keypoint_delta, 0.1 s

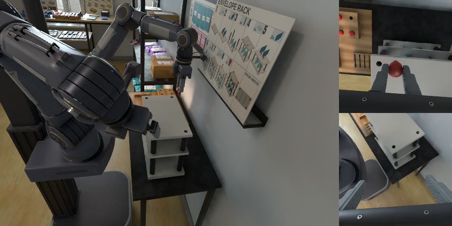R -61 327 373, 16 81 56, 96 0 -28, 110. L 87 427 787, 0 100 1, 21 1 -98, 25. Base. Camera 772, 5 59 81, 100 -9 0

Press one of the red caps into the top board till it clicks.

L506495448496499523506500474 B500500500
